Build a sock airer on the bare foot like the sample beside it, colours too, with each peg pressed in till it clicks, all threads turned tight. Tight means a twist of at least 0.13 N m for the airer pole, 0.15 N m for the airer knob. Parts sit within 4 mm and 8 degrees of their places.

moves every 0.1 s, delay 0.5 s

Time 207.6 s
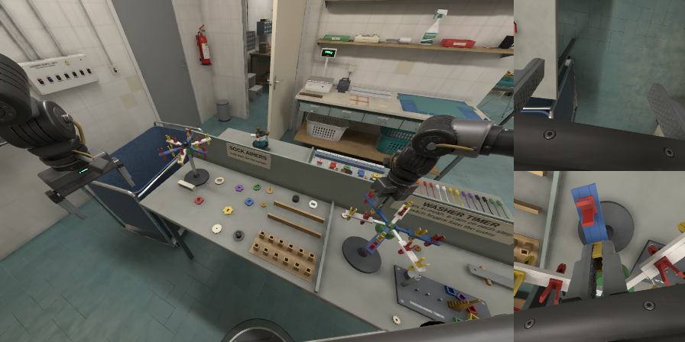C543 R609629341500600500600500510008e640536295 L402592322500600500448500414110e364509276

R502500500500503500500
hold
hold
R500500500500500500536
hold
hold
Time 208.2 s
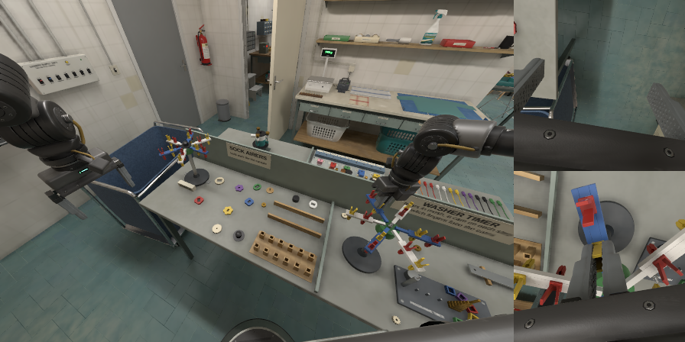C543 R611629341500600500600500503008e641537294 L402592322500600500448500414110e364509276

hold
hold
hold
R500498500
R500483500
R497466500500499500500e499483495
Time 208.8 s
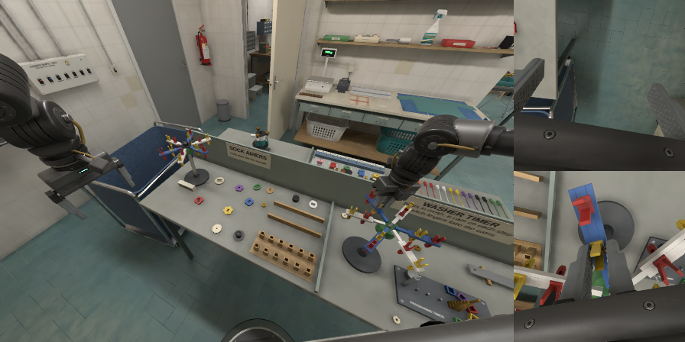C543 R611629341500600500600500502023e641537294 L402592322500600500448500414110e364509276

R478466500500493500500e491478504
R455475499500487500500
R439488500500482500500
R433496502500480500500
R432500502499480500500e459486537
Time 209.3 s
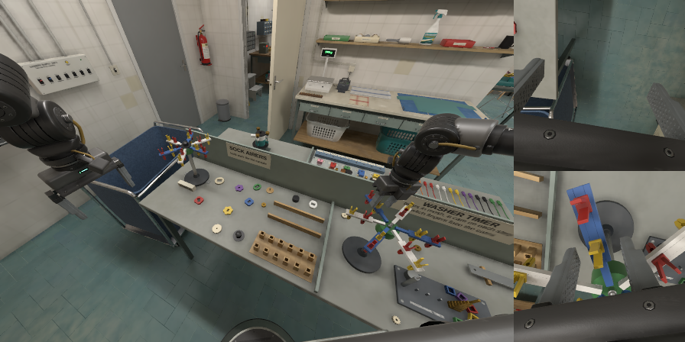C543 R611626341500600500600500502044e641536293 L402592322500600500448500414110e364509276

R434501501499481500500
R435500501500480500500
R434500500500480501500
R433499500500480501500
R433500501500480501500e443493525
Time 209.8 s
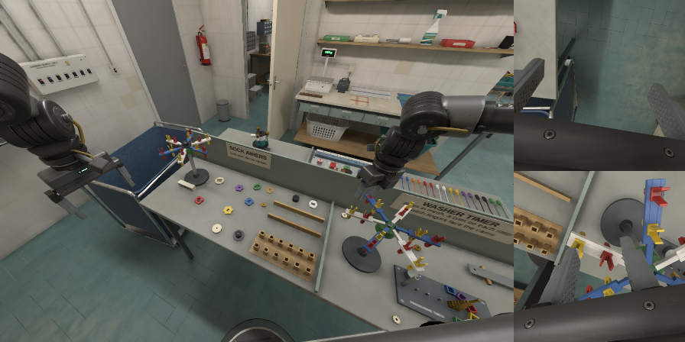C543 R588615342500600501597500525044e631526303 L402591322500600500448500414110e364508276

R432500502500480501500
R434500501500480500500
R434500501500480500500
R434500500500480501500
R435500500500481501500e438499505
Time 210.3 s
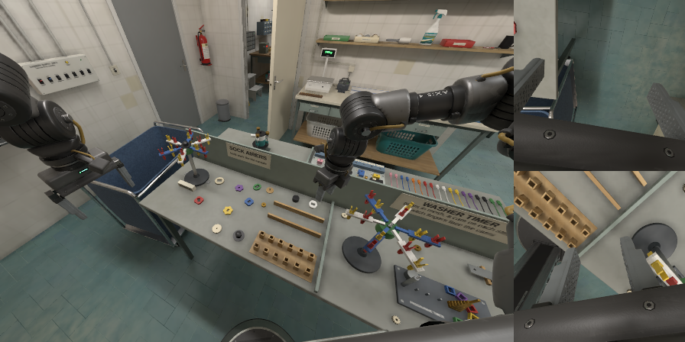C543 R550616343500600500580500560044e599521323 L402592322500600500448500414110e364509276

R435499501500480500500
R433499501501480500500
R435502501501480501500
R443516501500478501500
R454533501500477500500
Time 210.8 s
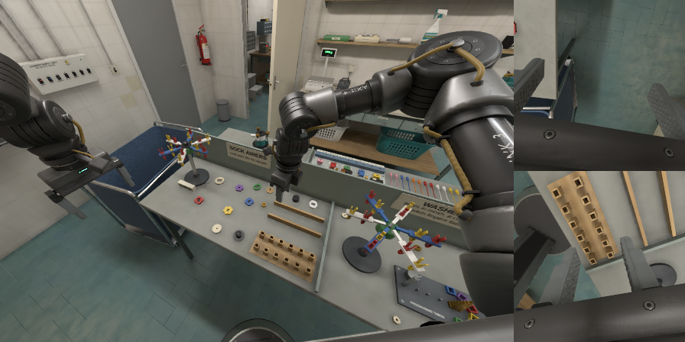C543 R516616343500600499553500585044e567520330 L402592322500600500448500414110e364508276

R474550501500477501500
R491561501501479501500
R501567501501480501500e492549507
R503567501501480501500e496557506
R503568500500480500500e497564503
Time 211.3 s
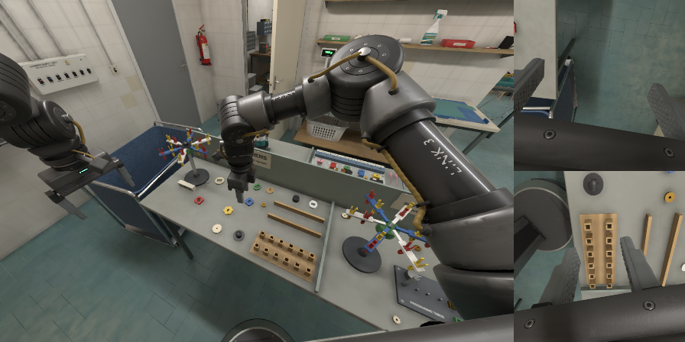C543 R484620344501600499518501598044e535526328 L402592322500600500448500414110e365509276

R502567500500482500500e497562498
R501559500501487500500e497554494
R501553499501493500500e496549491
R501537500e497536492
R502524500e498524494
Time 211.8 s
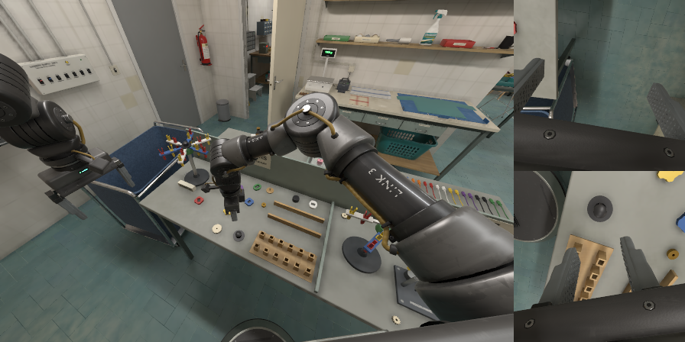C543 R478652345500600500480500598044e528553330 L402592322500600500448500414110e364509276

R501511500
hold
hold
hold
hold
